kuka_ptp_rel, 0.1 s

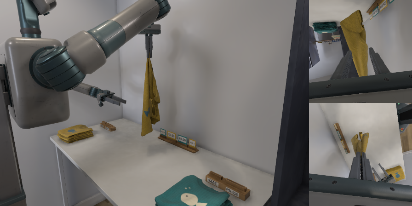R joints 122 5 -98 64 -59 100 -3, 634 27 594, 0 0 -100, -89 46 0, 3. L joints 65 72 -90 100 -5 41 -110, 582 268 292, 30 -93 -21, 95 30 -1, 50. Torso joints 841. Base. Camera -114 -859 582, 64 73 -22, 75 -66 -2

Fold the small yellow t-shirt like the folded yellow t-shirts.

R: PTP_REL {A1 0.11, A2 -0.58, A3 -0.46, A4 -0.76, A5 0.35, A6 0.17, A7 2.59}
R: GRIP(0.6)
